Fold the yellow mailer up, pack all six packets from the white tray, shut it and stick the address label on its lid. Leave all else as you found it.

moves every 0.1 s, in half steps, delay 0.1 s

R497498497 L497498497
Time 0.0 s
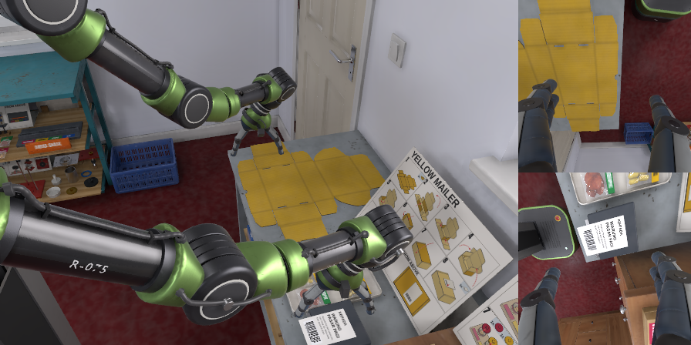C539 R535691377500600500599500512126t500425646i512574647m488574647e480610338 L492692519500600500401500488126t500575645i512426647m488426647e453613459

Lt500502499i500498499m500498499
Lt500510495i500490495m500490495
Lt500520488i500480489m500480489
Lt500524483i500475484m500475484
Lt500519486i500480486m500480486
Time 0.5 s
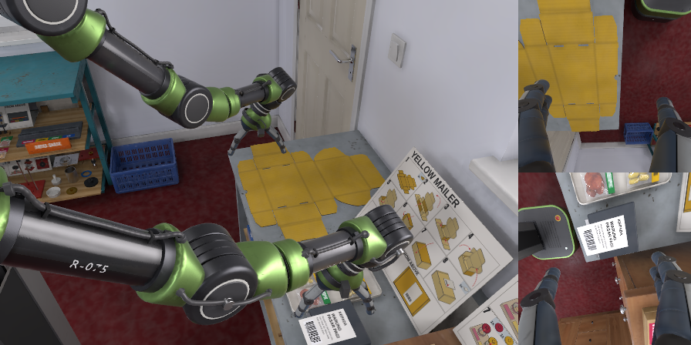C539 R535691377500600500599500512126t500425646i512574647m488574647e480609338 L492692519500600500401500488126t500592636i512409638m488409638e453613459

Lt500511491
hold
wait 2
B500501500
B500504500
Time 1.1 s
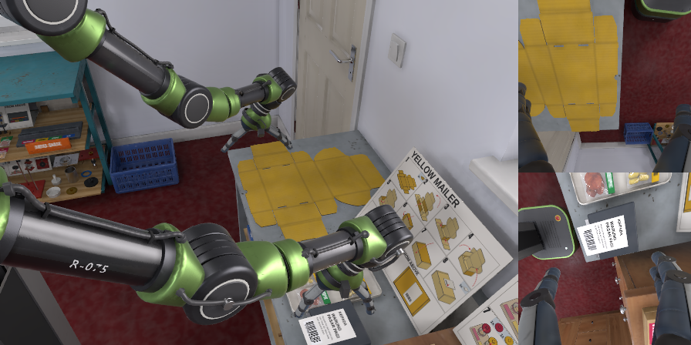C539 R535691377500600500599500512126t500425646i512574647m488574647e480609338 L492692519500600500401500488126t500603627i512398629m488398629e453613459

B500508501
B501512501
B501517501
B501521502
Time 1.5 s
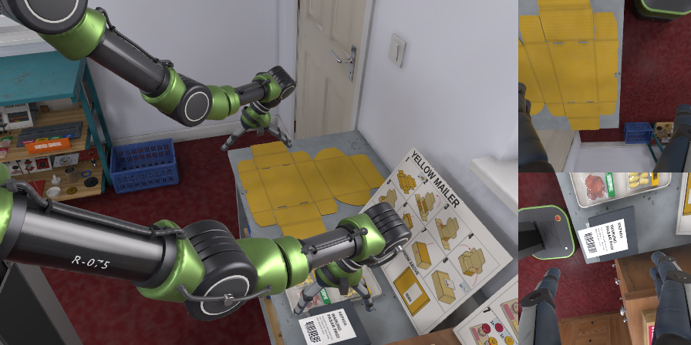C539 R534691381500600500599500512126t500425646i512574647m488574647e480609343 L491691522500600500401500488126t500603627i512398629m488398629e452613464

B501525502
L497498500 B501528502
B501533502
B501536503
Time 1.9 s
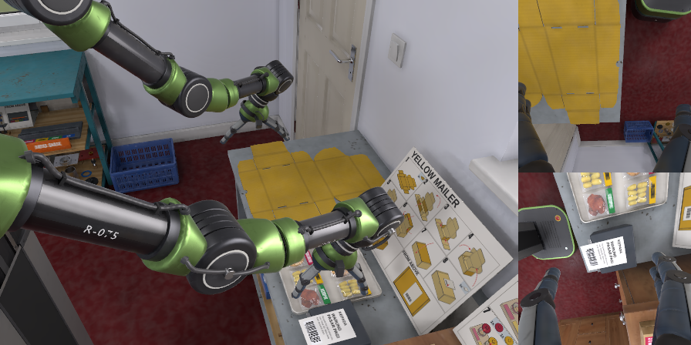C539 R533691393500600500599500512126t500425646i512574647m488574647e479609355 L490692534500600500401500488126t500603627i512398629m488398629e451613476

B501540503
B501543504
B502546504
B502549504
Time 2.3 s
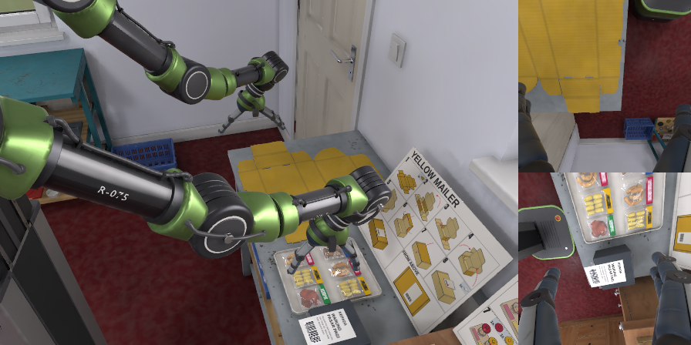C539 R531691411500600500599500513126t500425646i512574647m488574647e478609373 L487692551500600500401500487126t500603627i512398629m488398629e448613494

B502552504
B502554504
B502556505
B502559505
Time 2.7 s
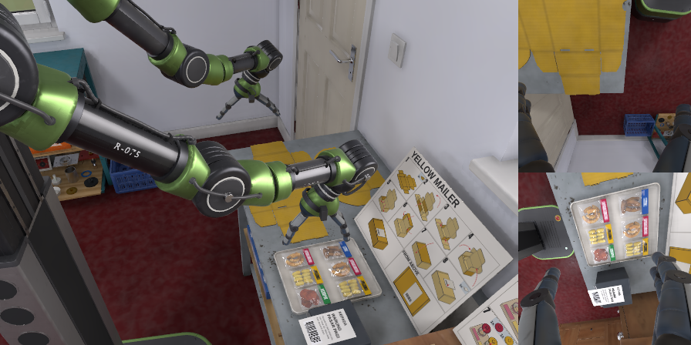C539 R529691434500600500599500514126t500425646i512574647m488574647e476609395 L483692574500600500401500486126t500603627i512398629m488398629e445613516

B502561505
B502563504
B502564505
B502565505
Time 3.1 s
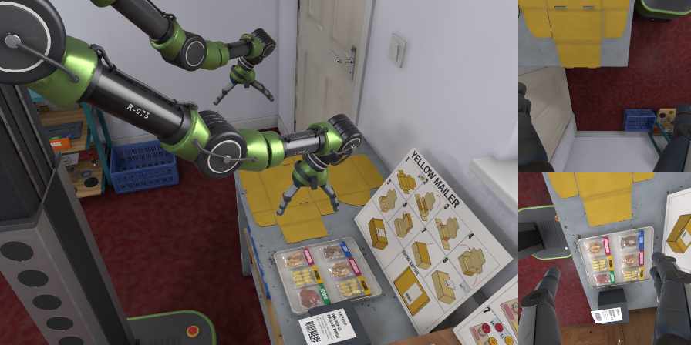C539 R526691461500600500599500516126t500425646i512574647m488574647e473609422 L477692600500600500401500484126t500603627i512398629m488398629e440613542

B503565506
B503566505
B502567505
B502567505
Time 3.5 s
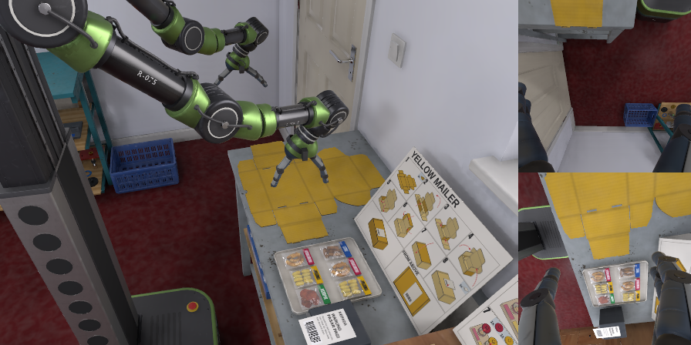C539 R522691489500600500598500517126t500425646i512574647m488574647e470609450 L472692628500600500401500483126t500603627i512398629m488398629e435613570

B502567506
B503566506
B502565505
B502564505
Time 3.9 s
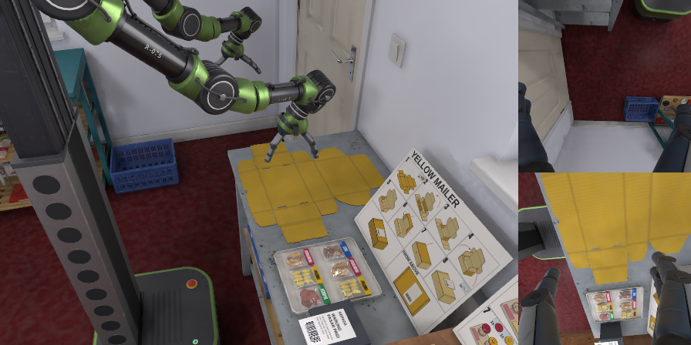C539 R518691519500600500598500519126t500425646i512574647m488574647e466609478 L465692657500600500402500481126t500603627i512398629m488398629e430613597

B502563505
B502561505
B502559504
B502558504
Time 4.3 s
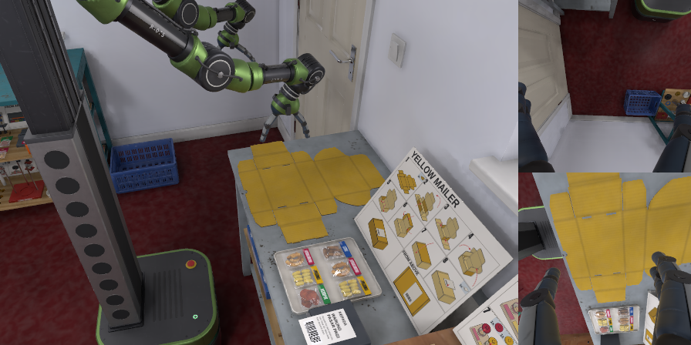C539 R513691546500600500598500520126t500425646i512574647m488574647e462609505 L459692683500600500402500480126t500603627i512398629m488398629e424613623

B502556504
B502553505
B502550504
B502547504
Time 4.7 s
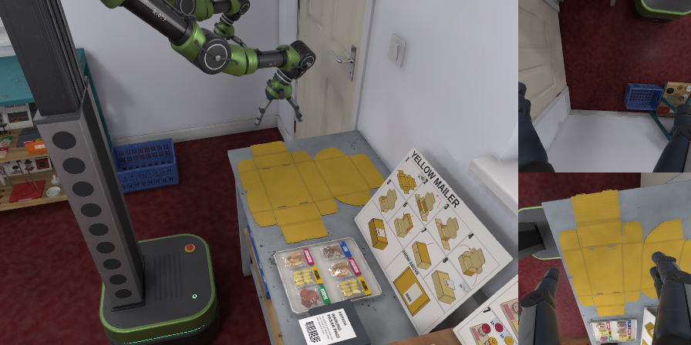C539 R509691570500600500598500522126t500425646i512574647m488574647e459609527 L453692706500600500402500479126t500603627i512398629m488398629e419613645

B502544503
B501540503
B501537503
B501534503
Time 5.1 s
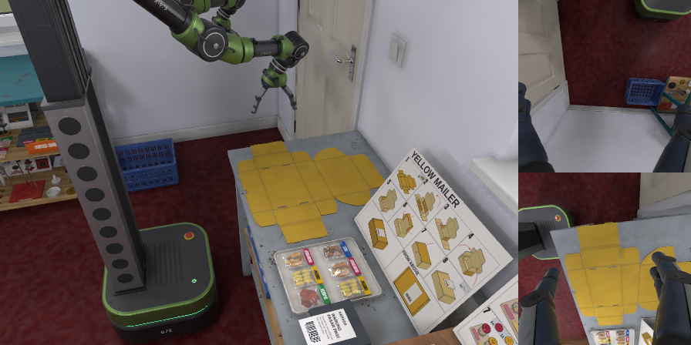C539 R506691589500600500597500522126t500425646i512574647m488574647e456610545 L448692724500600500403500478126t500603627i512398629m488398629e415613662

B501530503
B501526502
B501522502
B501518501
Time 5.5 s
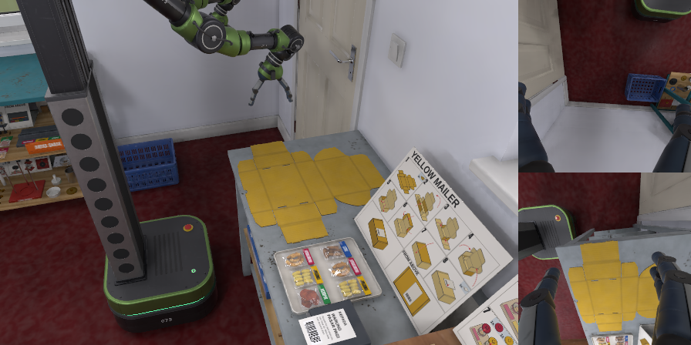C539 R503691601500600500597500523126t500425646i512574647m488574647e454610556 L445692737500600500403500477126t500603627i512398629m488398629e412613674

B501514501
B500510501
hold
hold
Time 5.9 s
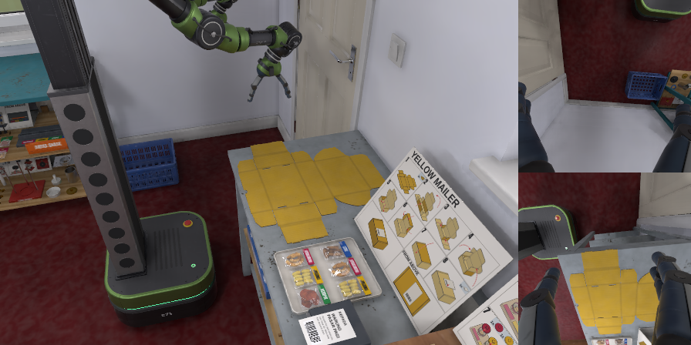C539 R502691607500600500597500523126t500425646i512574647m488574647e453610561 L443692742500600500403500477126t500603627i512398629m488398629e411613678

hold
hold
hold
hold
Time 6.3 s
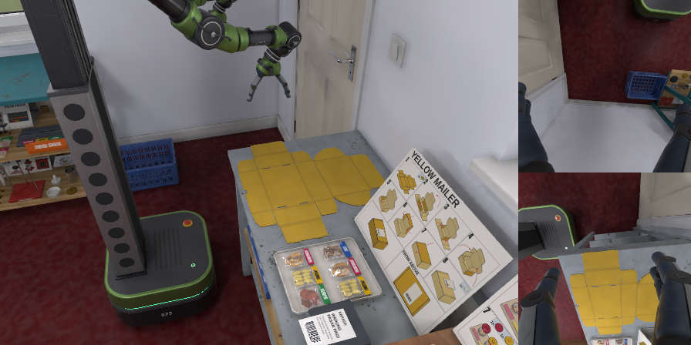C539 R502691606500600500597500523126t500425646i512574647m488574647e453609561 L443691742500600500403500477126t500603627i512398629m488398629e411613678

hold
hold
hold
hold
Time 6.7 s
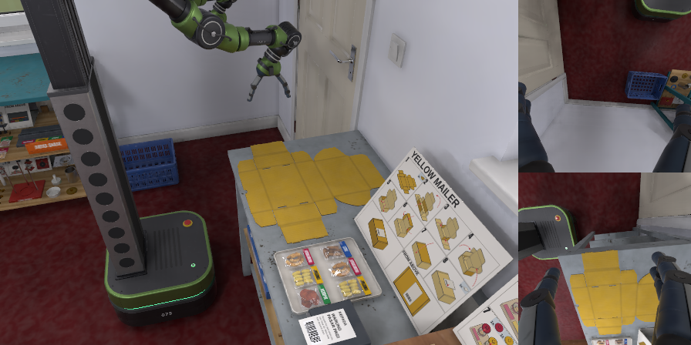C539 R502691607500600500597500523126t500425646i512574647m488574647e453609561 L443692742500600500403500477126t500603627i512398629m488398629e411613678

hold
hold
hold
hold
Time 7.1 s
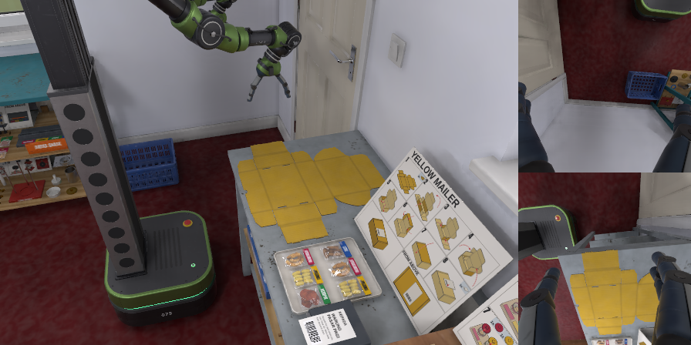C539 R502691607500600500597500523126t500425646i512574647m488574647e453609561 L443692742500600500403500477126t500603627i512398629m488398629e411613678

R526496493516488494500t500507500i500493500m500493500 L550492469499520496500t500492506i500508505m500508505
R555494486535474488500t500512500i500488500m500488500 L602486440498538491500t500487509i500513508m500513508
R579490478548462482500i500489500m500489500 L646482409495556488500i500512508m500512508
R590486472551456479500t500511499i500490499m500490499 L660480391494562487500t500490507i500511507m500511507
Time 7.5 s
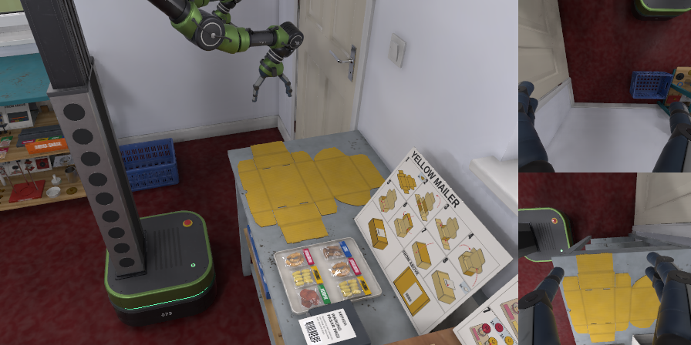C539 R508691606503599513594492532110t500435646i512563647m488563647e454611557 L455691736503600498400503491126t500592634i512408636m488408636e415613674

R589482467548454476500t500511500i500489500m500489500 L661480380492566488500t500489507i500510507m500510507
R585476463546452473500t500511500i500489500m500489500 L657480372492566488500t500488508i500514509m500514509
R578474458541448471500t500512500i500488500m500488500 L647480365492566488500t500488507i500512507m500512507
R571472451539446471500t500511500i500489500m500489500 L639480356492566488500t500493503i500506503m500506503
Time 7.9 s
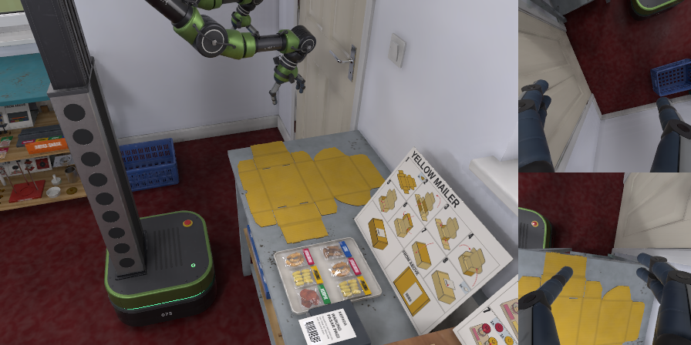C539 R522688602509592539581471550086t500448646i512551647m488551647e456612550 L480688718507599493404509526126t500580643i512421644m488421644e425612666

R566470442535446470500t500511500i500489500m500489500 L630478345492566488500t500498501i500504502m500504502
R561470433530444468500t500512500i500488500m500488500 L622478336492566488500t500496502i500505502m500505502
R556470424526444466500t500512500i500488500m500488500 L613478329492566491500t500499501i500502501m500502501
R548472418522442467500t500512500i500488500m500488500 L603478321492566491500
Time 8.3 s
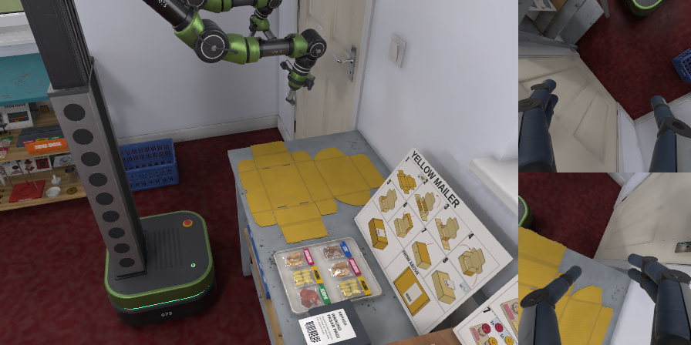C539 R533683594508581557558449564058t500462646i512537647m488537647e458613543 L500685694509599486419515557126t500575645i512426646m488426646e431612656

R541474410516440467500t500504499i500497499m500497499 L594478316493568492500
R536476404513440467500t500513497i500490498m500490498 L583478313493568492500
R531478396508438466500t500503500i500498500m500498500 L570478307492568494500
R525480390505438466500t500512497i500490498m500490498 L561476303492568494500
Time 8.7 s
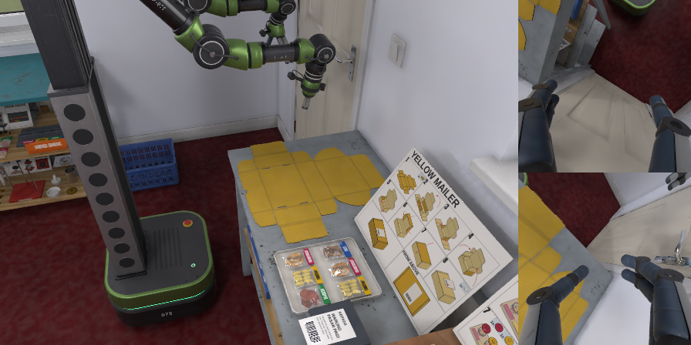C539 R540679580502575566526436572038t500473644i512528646m488528646e459614536 L515682665506598480445520581126t500575645i512426646m488426646e437611643

R519482382501438467500t500498501i500500501m500500501 L550476299492568494500
R514486376496438469500 L540476297492568494500
R510488369492438470500 L527476295493568495500
R507490363488436471500 L515476293493568495500
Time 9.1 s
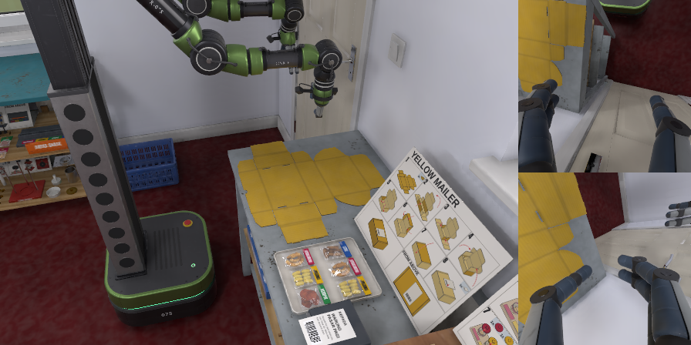C539 R543677561492576565490434575038t500472645i512528647m488528647e459615529 L522679634500597475479524595126t500575645i512426646m488426646e440610631

R503492356483436472500 L502476293495568494500
R500492348479436473500 L490476293495568494500
R496494341475438477500 L479476295496568495500
R493494335470438478500 L469476295496568495500
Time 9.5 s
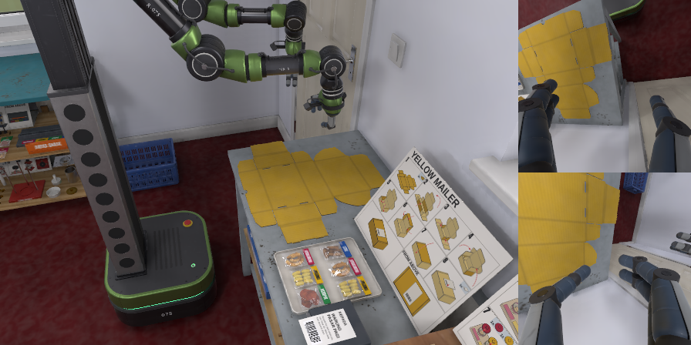C539 R544676538483583554456445571039t500471645i512528647m488528647e458616522 L523675602493596474515526595126t500575645i512426646m488426646e439609617

R489494331467438481500 L458476298496568495500
R488490326464438484500 L451476308496564495500
R486488321461440486500 L459482360497548497500
R484484325460444490500 L472488420
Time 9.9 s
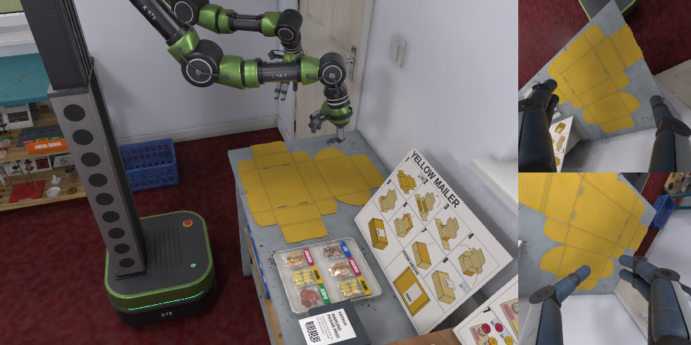C539 R543676511478592532429462560039t500471645i512528647m488528647e456616515 L517672572487596477546527584126t500575645i512426646m488426646e436608604

R484488370468458494500
R491490426 L495498494
L497500503497500500500
hold
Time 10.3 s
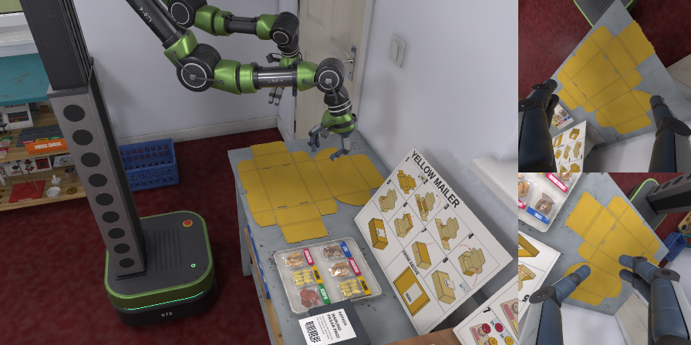C539 R542675494476596515418472550039t500471645i512528647m488528647e455617512 L516671568485596477551527582126t500575645i512426646m488426646e436608603

L497498503
hold
hold
R496498501
R494498502
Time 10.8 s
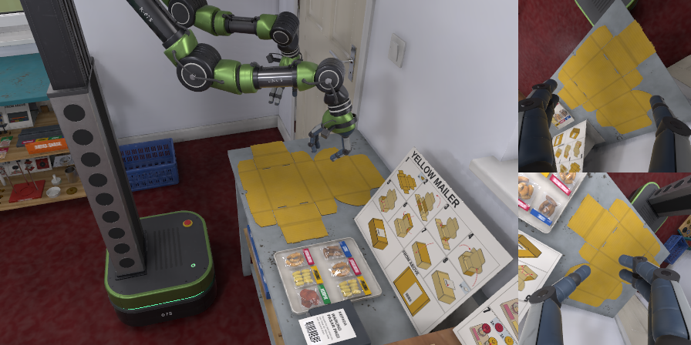C539 R542675493476596514418472550039t500471645i512528647m488528647e455617512 L516671568486596477550528582126t500575645i512426646m488426646e436608603

R493496504 L495496504
hold
hold
hold
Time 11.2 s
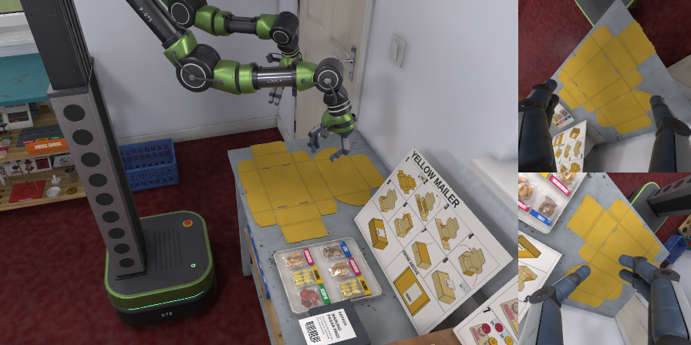C539 R541674494476596514418472550039t500471645i512528647m488528647e454617512 L515671568485596477550528582126t500575645i512426646m488426646e435608603

L496498501
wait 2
R497498503
R497506503e503506500 L497506503e504504499
R497518503e503518500 L497518503e504516499
R497532503e504534499 L497532503e504530499
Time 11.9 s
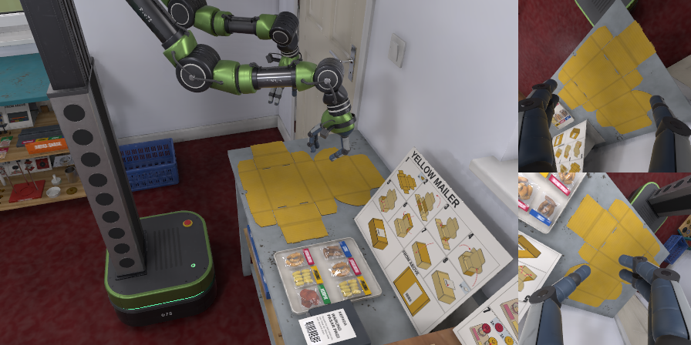C539 R541676494476596514418472550039t500471645i512528647m488528647e454618512 L515672568486596477550528582126t500575645i512426646m488426646e435609603

R497546503e504546499 L497546503e504542499
R498558501e504552499 L498560501e506550498
R498568501e504556499 L498570501e506554498
R497568500e504558499 L497570500e506556498
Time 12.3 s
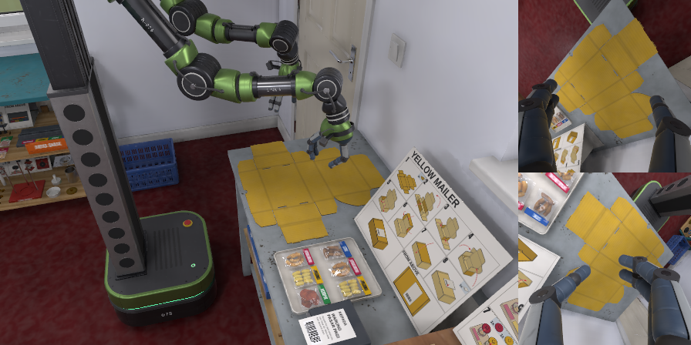C539 R541684494476596514418472550039t500471645i512528647m488528647e455626512 L515681568485596477550528582126t500575645i512426646m488426646e436617603

R497564500e503558500 L496564501e504556499
R496560501e503558500 L496560501e504556499
R497556503e503558500 L497556503e504556499
R497558503e503558500 L497560503e504556499
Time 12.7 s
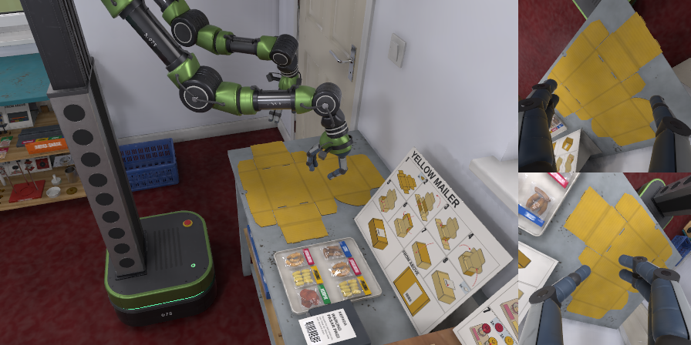C539 R541694494476596514418472550039t500471645i512528647m488528647e454635512 L515691568485596477550528582126t500575645i512426646m488426646e436626603

R497556503e504558499 L497556503e504556499
R498556501e504556499 L497556503e504556499
R498556501e504556499 L497556503e504556499
R498556501e504556499 L496556501e504556499
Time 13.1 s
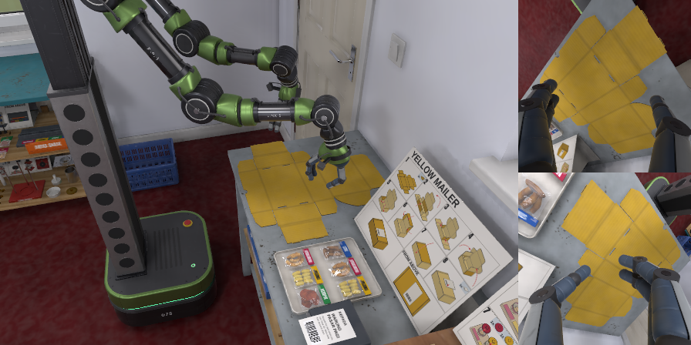C539 R541703494476596514418472550039t500471645i512528647m488528647e455645512 L515700568485596477550528582126t500575645i512426646m488426646e436635603

R496558501e503558500 L496558501e504554499
R496556501e503556500 L496556501e504554499
R496554501e503556500 L497556503e504552499
R498554501e504554499 L498554501e504552499
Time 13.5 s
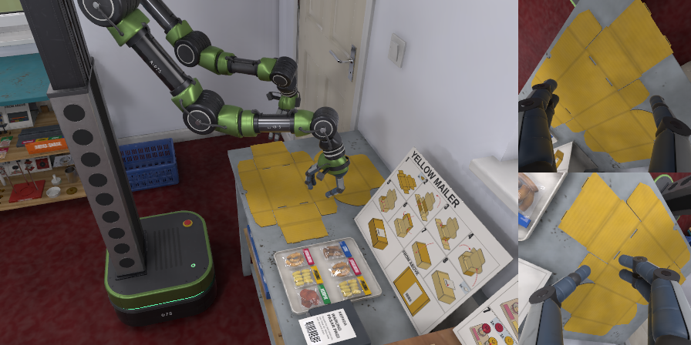C539 R541712494476596514418472550039t500471645i512528647m488528647e454654512 L515709568485596477550528582126t500575645i512426646m488426646e435644603

R498554501e504556499 L498556501e504554499
R498552501e504556499 L498552501e504556499
R498542501e504556499 L497544503e503556500
R498530501e503542500 L497530503e503542500
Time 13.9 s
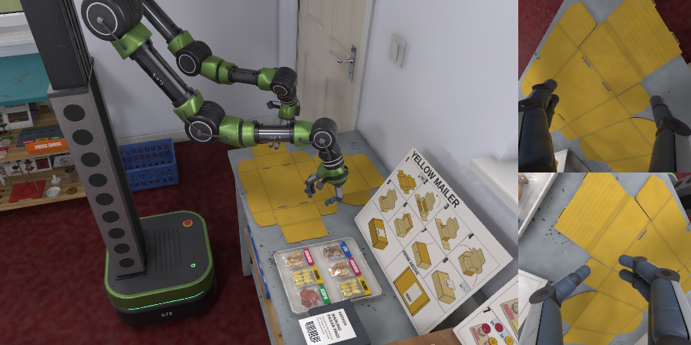C539 R541721494476596514418472550039t500471645i512528647m488528647e455663512 L515718568485596477550528582126t500575645i512426646m488426646e436653603

hold
hold
hold
hold
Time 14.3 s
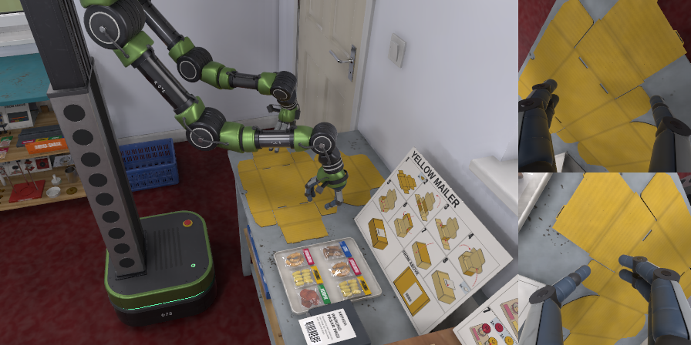C539 R541723494476596514418472550039t500471645i512528647m488528647e455666512 L515720568485596477550528582126t500575645i512426646m488426646e435657603

R497518503 L497520503
R498538504 L497538505
R498556507 L497556505
R498560507 L495560507500498500500
R498554507 L497554505
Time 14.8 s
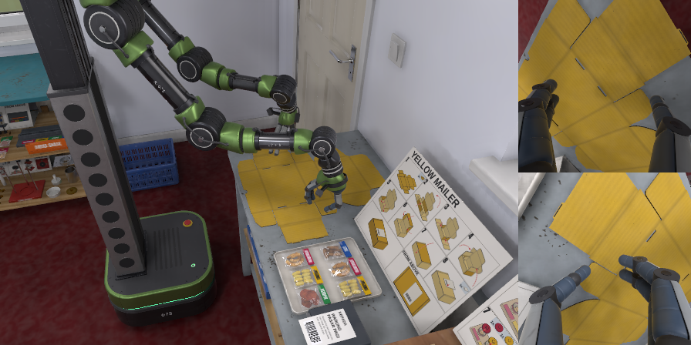C539 R541729494476596514418472550039t500471645i512528647m488528647e455666512 L515725569485596477550528582126t500575645i512426646m488426646e436656603

R497544505 L495544504
R488528508 L492528494
R481514512 L485514489
R469508522500498500500 L476504497
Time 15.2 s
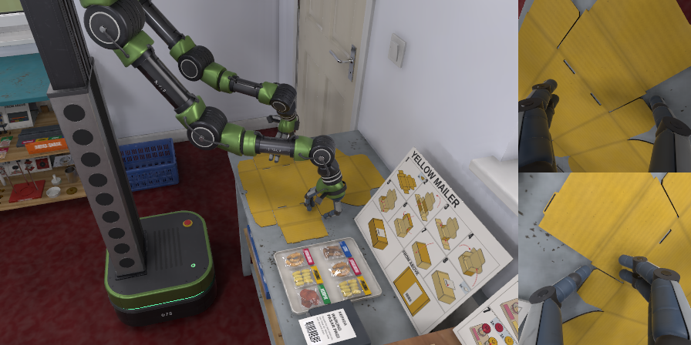C539 R541735495477596514418473550039t500472645i512528647m488528647e455666513 L515732569485596477550528582126t500576645i512426646m488426646e437655602

R458508531t500499501 L467502513t500498501
R452508539 L457502530
R445508546t500498501 L451502541
R438508554t500499501 L444502549t500498501
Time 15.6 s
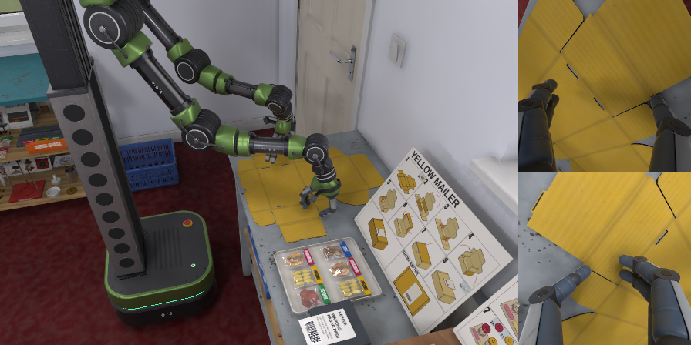C539 R536735498478597513417474550040t500471645i512528647m488528647e448670515 L510732570486596477550527582126t500576645i512426646m488426646e430662605

R433508557 L440502556
R430510559t500500501 L437502558t500498501
R427510562 L431502561
R424510565t500500501 L429502562t500499501
